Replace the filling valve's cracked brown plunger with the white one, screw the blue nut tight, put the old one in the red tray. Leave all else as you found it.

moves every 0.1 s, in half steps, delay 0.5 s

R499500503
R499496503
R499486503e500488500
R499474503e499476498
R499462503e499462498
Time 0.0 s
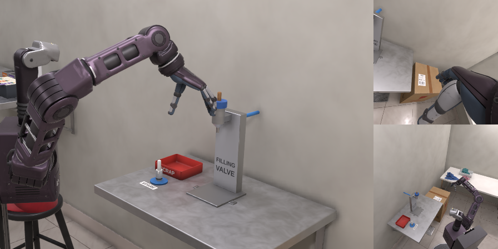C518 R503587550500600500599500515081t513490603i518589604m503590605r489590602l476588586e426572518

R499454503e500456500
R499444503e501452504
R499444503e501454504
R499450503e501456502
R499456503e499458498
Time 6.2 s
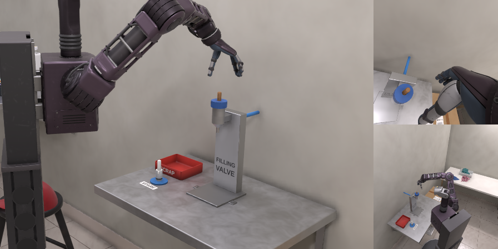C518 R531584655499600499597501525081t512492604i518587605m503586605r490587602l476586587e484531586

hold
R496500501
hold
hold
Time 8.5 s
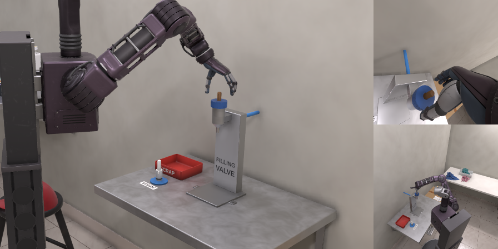C518 R529602664499600500598501483070t513499605i518581606m503582605r490581602l476584588e487536605

hold
hold
hold
Rt500512500i500488500m500488500r500488500l501492502
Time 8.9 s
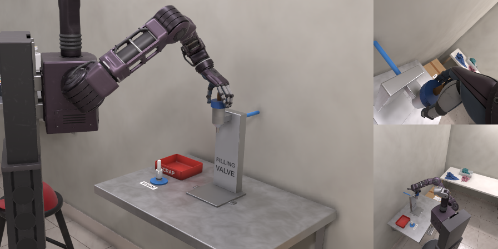C518 R529611664500600500583500444063t513503605i518579606m503579605r490580602l476581589e487542617

R500498500500498500500l501490502
Rt500511500i500489500m500488500r500489500l500491502
R498500501500498500500t500502500i500501500m500502500r500498500l500498500
R498500501500498500500t501518498i500493500m500500499r500501500e506504494
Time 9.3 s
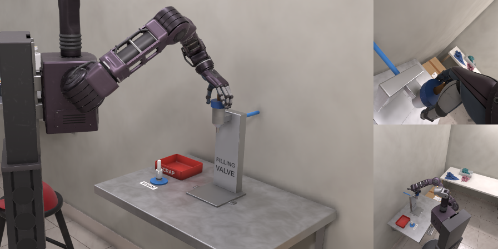C518 R529611664500600500582500442067t512500604i518580605m503580605r490580602l476581589e487543618

R498500501500496500500t503534492i500485498m500496498e508504491
R500500500500486500500t503539489i499479497m500491498
R500498500500474500500t503536489
R502498499500456500500t503540486i500473495m501486498r500494500l500494500
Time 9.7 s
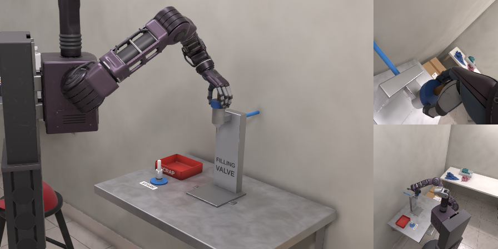C518 R529611663500600500582500443050t512508605i518571606m503570606r490568602l477571592e487542617

R502498499500440500500t501539486
R503500501499430498500t498539487m502488498
R501500504502426499500t496535489i501477496m502490498e524508428
R501498504502424499500t494530491i501481497m501491498
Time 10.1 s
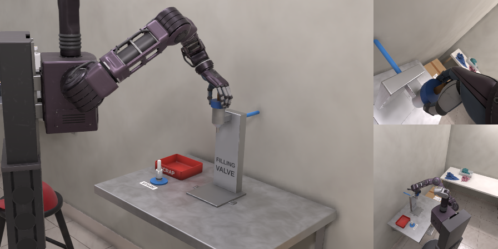C518 R529611664499600500586500448047t514512605i517572605m503571605r490570602l477572591e489543616

R501500502500430500500t496524494i501484498m501492499
R500500500499456498500t500520496i500487499m501493499
Rt501518497i499489499m500494499
Rt502517498
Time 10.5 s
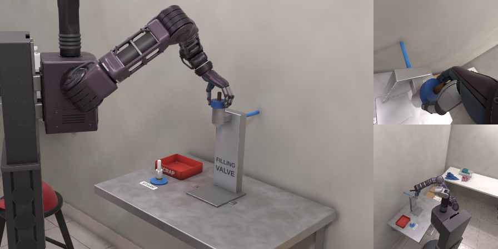C518 R529611663500600499599500486047t516511605i517572605m503569605r490564602l477566591e490541607

Rt502520497i499487499
R498498501t503528494i499483498m500491499
R500498500t502515499i500492500m500496500
R504498499t500499500i500501500m500501500
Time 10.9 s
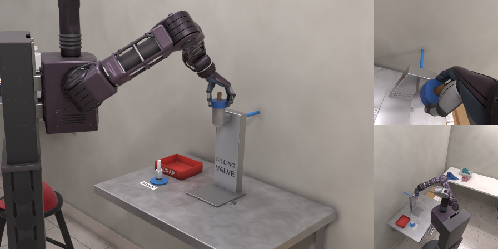C518 R529611664500600500597500525048t510510604i519571605m504570605r490564602l477566591e494543595

R509498497t500498500i500503500m500502500r500502500l500502500
R518500492500500500500t499496500i500505500m500505500r500505500l500505500
R528500488500502500500t499490499i500510500m500510500r500515500l500513499
R538500487500504500500t500492500i500506500m500508500r500515500
R544500491500506500500t501496500i499503500
R545498495500508500500t502501501m500501500l500503499
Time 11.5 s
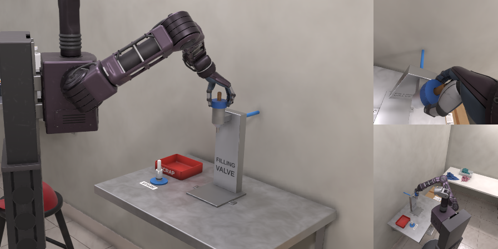C518 R529611663500600500597500526049t511509604i519571606m503570605r490564602l477566591e494544594

R542498507500510500500t504506502r500501500
R538500523500510500500t507508502
R524500538500510500500t509510502
R507500546499512498500t513509502e505522540
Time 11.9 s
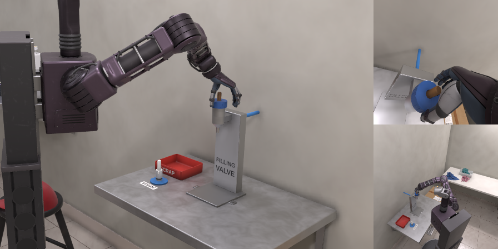C518 R534611661500600500597500524072t511495604i518579606m503579605r490576603l477578591e496545593

R488500546499512498500t517505502e504520537
R470502542500512500500t519499501
R456502526500512500500t515491500
R450502509499512498500t508487499
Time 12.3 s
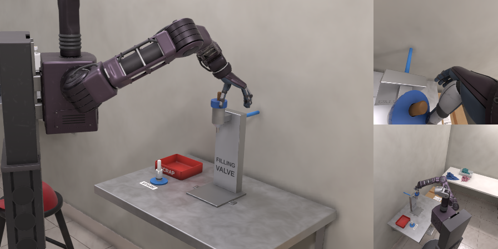C518 R543611661500600500598501519074t504493603i518579606m503580605r490581602l477581590e497548595

R458500489501510497500t501487499
R466500474502510499500t499488499
R477500464500510500500t497491499
R489498457498510501500t494494499e493482473
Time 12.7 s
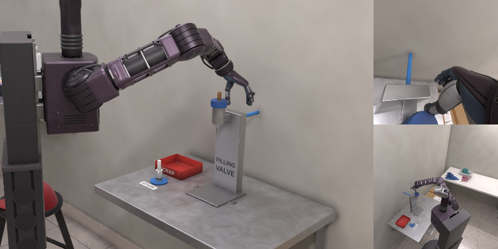C518 R544610668499600500599501512055t515511605i518579606m503580605r490581602l477581590e498551603

R504498456498510501500t491499500e493482475
R520498461500510500500t490503501e499492477
R536498471500510500500t489507502e504504486
R550498485500510500500t490512502
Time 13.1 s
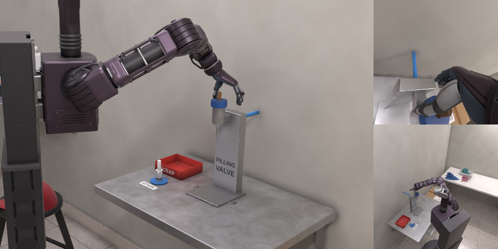C518 R536611668500600500600500504068t526499604i518579606m503580605r490580602l477581590e496548602

R550500504500510500500t494515502
R539500527500510500500t502514502
R520500540500510500500t506510501
R503500546500510500500t510505501
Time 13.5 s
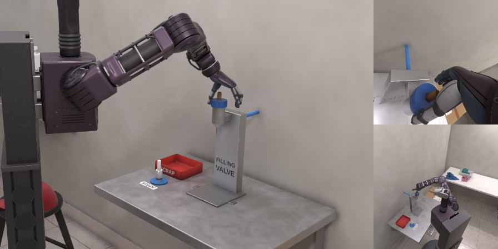C518 R535610660500600500600500498080t522487602i518579606m503580605r490580602l477581590e495545598

R485500541499512498500t512498501
R468500536499512498500t512492501
R455502524499510498500t511485501
R449502507500510500500t505480500
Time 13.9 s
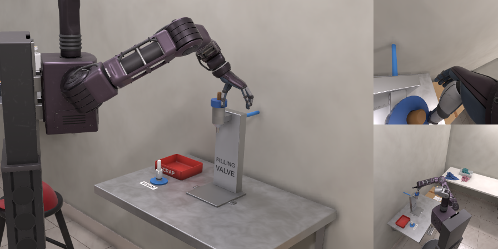C518 R544610658500600500600500491067t502500603i518579606m503580605r490580602l477581590e496548599

R453502487500510500500t498480499
R462500469499510498500t495483498
R477500459499508498500t491490498
R493498456500508500500t490496499
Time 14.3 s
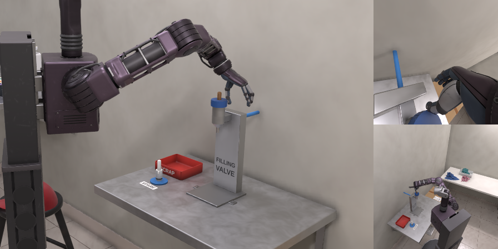C518 R544610666500600500599500484051t513516604i518579606m503580605r490580602l477581590e496549607

R509498459501510502500t491501500
R526498464500510500500t491506501
R538498474500510500500t494509501
R545498491500510500500t499511502
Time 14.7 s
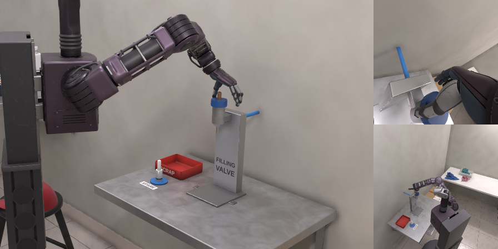C518 R535610665500600500597500477072t523494604i518579606m503580605r490580602l477581590e494546607

R540500512500510500500t505510502
R529500530500510500500t508508502
R514500542500510500500t512505502e495510553
R499502547498512501500t514499502e488504557
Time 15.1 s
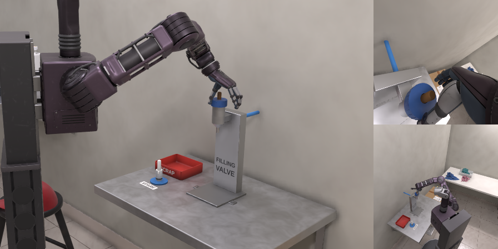C518 R535610657500600500596500471079t510488602i518579606m503580605r490580602l477581590e494545601

R480502545497512499500t515493501e482496553
R464502536499510498500t513487500e478488541
R451502519499510498500t506483499e477480525
R449500500499510498500t498483498e482478508
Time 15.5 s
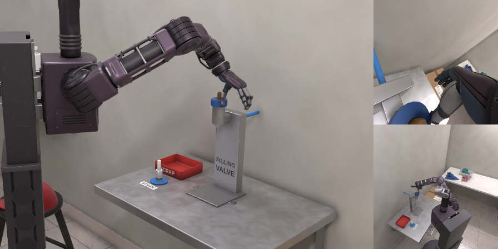C518 R543609656500600500594500465064t501503603i517579606m503580605r490580602l477581590e496548603

R456498483500510500500t497486498e487478494
R466498469500508500500t495491498
R480500460500508500500t492496499
R496498457500510500500t491501501
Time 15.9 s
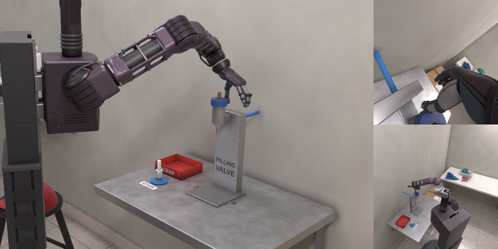C518 R542609664500600500591500458056t521511605i518579606m503580605r490580602l477581590e493547613

R513498457500510500500t490505502
R527498463500510500500t491510502
R541500477500510500500t495513502
R547500496500510500500t502513502
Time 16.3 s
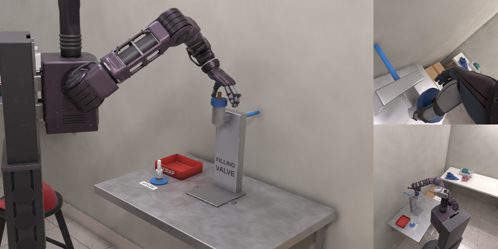C518 R534610662500600500587500451075t524491603i517579606m503580605r490580602l477581590e489543613

R541502515500510500500t507510502
R528502533500512500500t511506502
R511500543498512501500t513501501e493518553
R493500547500510500500t513494501e482506559
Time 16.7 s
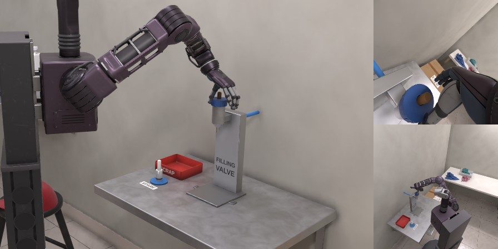C518 R534609654500600500584500446078t508488602i518579606m503580605r490580602l477581590e490541607

R475502545499510498500t511488500e476498553
R460502533499510498500t505484499e475492538
R453502516498508501500t498483499e479486520
R453500497500504500500t496485498
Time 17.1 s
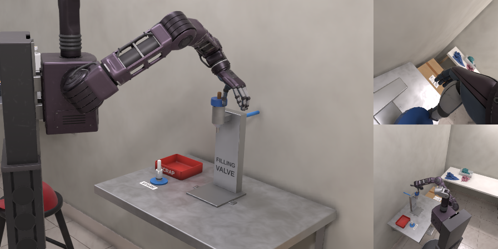C518 R542609654500600500580500440059t503508604i517579606m503580605r490580602l477581590e492545610

R458498483t491489499
R470498468500500500500t490495499e500480468
R476498466t491500500e505484465
R476498472t490505501
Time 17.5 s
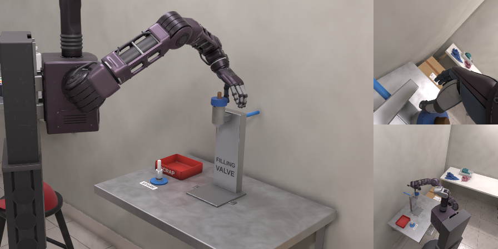C518 R540609662500600500576500434059t523507605i517579606m503580605r490580602l477581590e488545620

R475498494t492508501
R478500522t496507501
R488498540t500505501e487506536
R507496544t503503501e488512544
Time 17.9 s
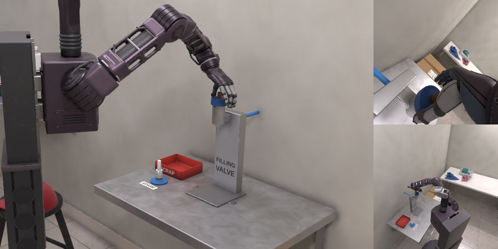C518 R532609660500600500574500433078t521489603i517579606m503580605r490580602l477581590e486541618

R515494533e491512535
R510496516
hold
hold
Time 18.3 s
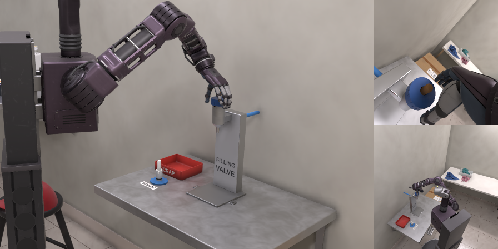C518 R528609657500600500574500433071t510496603i517579606m503580605r490580602l477581590e485539615

hold
Rt500506500i500495500m500494500r500495500l500495502
R498500501t500512500i500489500m500488500r500489500l500489502
R498500501500498500500r500489500
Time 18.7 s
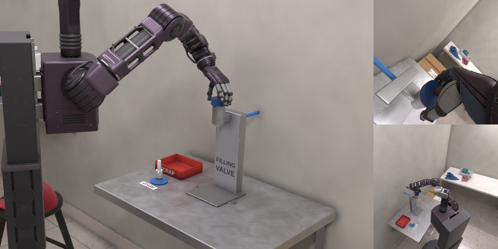C518 R529608664499600500574500433068t512498604i517579606m503580605r490580602l477581590e484541622

Rt500505500i500499500m500499500r500494500l500496500
R497500499500498500500t501518498i500493499m500497499r500497500l500499500
R497500499499494498500t502533493i500484498m500492498
R498500501500474500500t503540488i499478496m500488497e514498472
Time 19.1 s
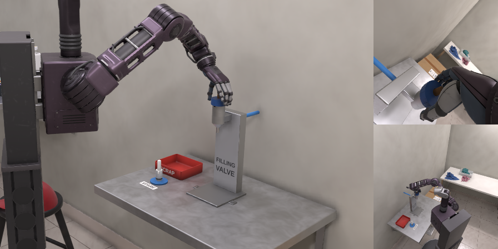C518 R529608664500600500574500433066t513500604i517578606m503579605r490580602l477580590e484541622

R498498501500452500500i499479497e526498447
R499498498500428500500t503537488i499477496m501485497r500495500l500496500
R499498498500412500500t502532491i500481497m501486498
R497498499500404500500t501525494i500485498m501490499e531504405
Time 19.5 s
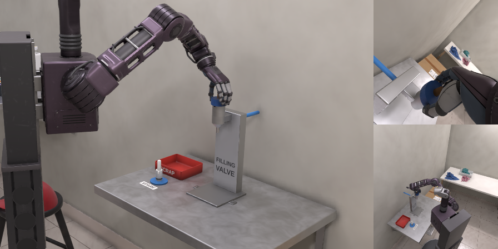C518 R529608664499600500575500434050t513509605i518572606m503572605r490569602l477571592e484541622

R497496499502402499500t500518497i500489499m500492499e547534391
R497494499502404499500t500513498i499492499m500494499
R500492500500410500500t500509499i499494500m500495500
R498494501500442500500t500507500i499495500
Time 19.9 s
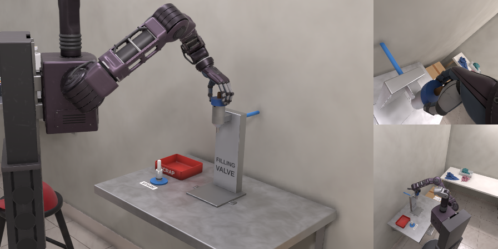C518 R529608664500600500591500459047t513511605i517571605m503571605r490568602l477569592e487540613

Rt500509499i500493500m501494499
R497498503500496500500t500516498i500490499m501493499
Rt501526495i500486498m500491498
Rt502532492i499484497m500490498r500497499
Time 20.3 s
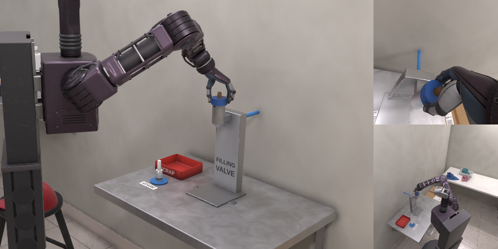C518 R529608664500600500597500526048t513510605i518571605m503571605r489565603l477566592e495544593

R498484501t502530493i499485498
R496458501t501528494r500496499l500499500
R496438495t501524496i499487499m501491499r500497500
R499434484500500500500t500519497i499489499m501493499r500498500
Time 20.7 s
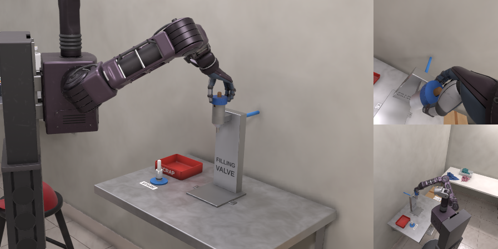C518 R529607664500600500587500550049t513509605i518570605m504570605r489564603l477566592e496547587

R503450454500498500500t499515498i499492499m500494499r501499500
R509478415500496500500t499511499i500494500m500495499r501500500
R512510386500496500500t499510499i500495500
R511536378500496500500t500513499i500493500m501494499e484534387
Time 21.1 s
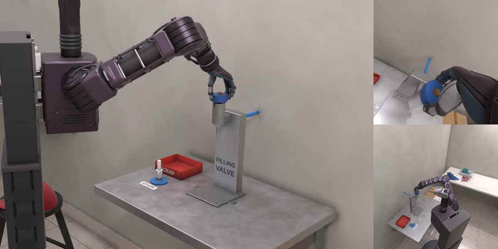C518 R529604664500600500587500550048t513510604i518570605m503570605r489563602l477566592e496545587

R508568400500494500500t500519497i499489499m501493499r500498499e490544408
R505600435498494501500t501526495i499486499m500491499r500497499e502552438
R502622463498496501500t501527494i499486498e516560467
R502632476498496501500t501526495e521564480
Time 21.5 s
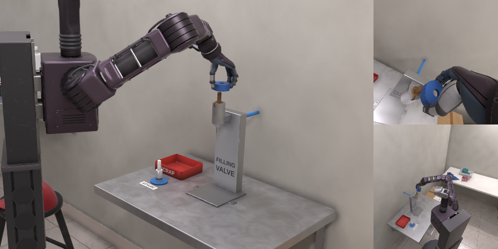C518 R530594655500600500586500551049t513509605i518570605m503570605r489563602l477565592e493543577

R499634479t501524495e523574486
R499632479500496500500t501522497i499488499e522590484
R499632479t500519497i499490499m501492498r500498500e518594485
R501632478500496500500t500516498i500491500m501493499r500499500e513582494
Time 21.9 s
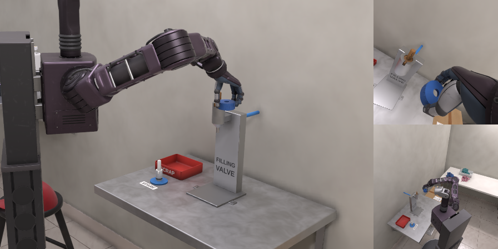C518 R533607634500600500584500554048t513509604i518570605m504570605r489563602l477565592e492552558

R500632481t500514498i500492499m501494499
R500632481500496500500
R500626481t500517498i499491499m500493499
R500618481501496497500t500520497i499490499e496588501
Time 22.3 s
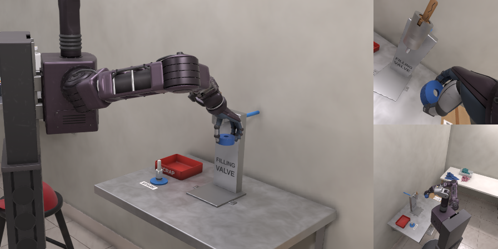C518 R533634629500600500583500556048t513510604i518570605m503570605r489563602l477565592e496567554

R499600485t501521497i499489499m500492499e492578501
R499578490e490564501
R499556496500500500500e490552501
R499544498e490542501
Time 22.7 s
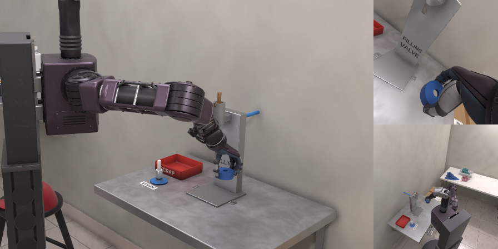C518 R534662624499600500581501558049t513509604i518570605m504570605r489563602l477565592e499584554

R499538498
R500532500
R498524501t500520497i499490499
hold
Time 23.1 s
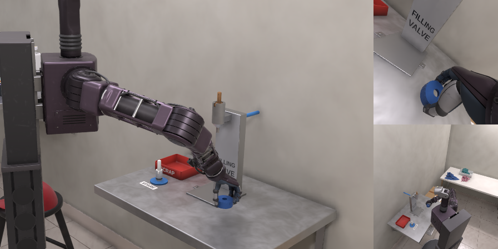C518 R534683621500600500580500560048t512509604i518570605m503570605r489563602l477565592e498600555

hold
hold
hold
R498500501500498500500t500510499i500495500m500496499
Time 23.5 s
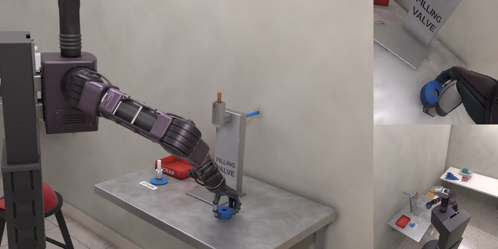C518 R534692621499600500580501560048t513509604i518570605m503570605r489563602l477565592e496607556

Rt501500500i500499500m500499500r500499500
Rt500498500i500502500m500502500r500502500l500502500
R501494502t500496500i500504500m500504500r500505500l500505500
R501468502t500490500i500511500m500511500r500514500l500512499
R499436503m500509500r500515500l501511498
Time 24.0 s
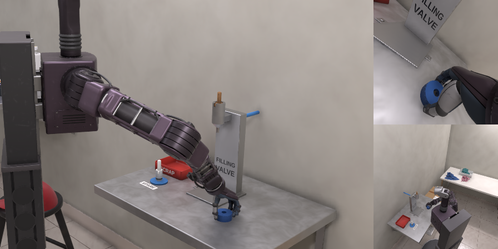C518 R534693621500600500580500560048t512509604i517570605m503570605r489563602l477565592e496608556

R498406507t500494500i500505500m500505500
R496390512t500499500l500503499
R498376518t500501500i500499500l500502500
R496370520500502500500e503418490
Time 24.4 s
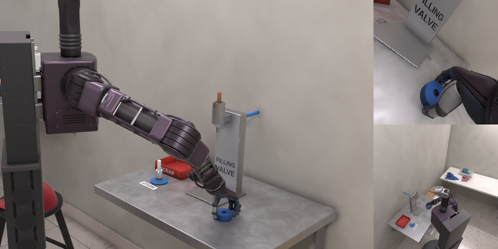C518 R534692621500600500579500561055t513505604i517573605m503573605r489566602l476569592e496608556

R497366522l500501500
R496366520l500501499
R497364522500502500500
R495366523
